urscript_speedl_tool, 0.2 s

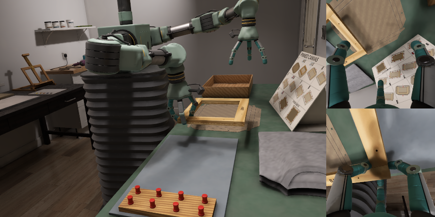R 51 337 947, 11 99 6, -90 12 -42, 38, tips 0 -28 146, 23 13 144, -23 13 144. L 374 177 1224, 0 100 0, 36 0 93, 142, tips 0 82 147, 71 -41 147, -71 -41 147. Base. Camera 441, -2 29 96, 100 8 0

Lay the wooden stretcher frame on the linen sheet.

speedl(in_tool([-0.129, -0.186, 0.003, 0.00, 0.00, 0.00]), a=5) # right
rq_move(214) # right
set_thumb([0.000, 0.000, 0.000]) # right
set_index([0.002, -0.007, 0.000]) # right
set_middle([-0.004, -0.001, 0.005]) # right
speedl(in_tool([0.000, 0.000, 0.000, 0.00, 0.00, 0.00]), a=5) # left
rq_move(0) # left
set_thumb([0.000, 0.000, 0.000]) # left
set_index([0.000, 0.000, 0.000]) # left
set_middle([0.000, 0.000, 0.000]) # left
set_base([0.000, 0.000, 0.00])
